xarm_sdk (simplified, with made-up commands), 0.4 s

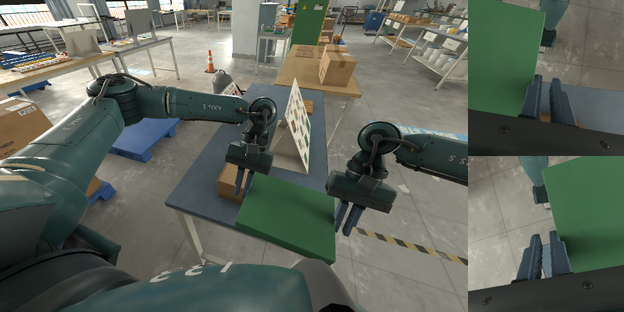R 364 -123 197, -47 0 -88, 2 100 -2, 12. L 363 120 204, -47 2 -88, 1 100 2, 12. Base. Head 23 43. Camera 106 33 583, 67 28 -68, 39 -92 0
right.set_servo_cartesian([364.0, -122.9, 196.6, -178.9, -28.2, 178.3])
right.set_gripper_position(91)
left.set_servo_cartesian([363.1, 119.5, 204.0, 178.9, -28.0, 179.7])
left.set_gripper_position(91)
base.move(0.0, 0.0, 0.0)
head.move(22.8, 42.9)

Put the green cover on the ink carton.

right.set_servo_cartesian([364.0, -116.7, 198.2, -180.2, -28.0, 178.4])
right.set_gripper_position(108)
left.set_servo_cartesian([362.8, 111.8, 205.1, 180.2, -28.0, 179.0])
left.set_gripper_position(107)
base.move(-1.3, 5.7, 1.4)
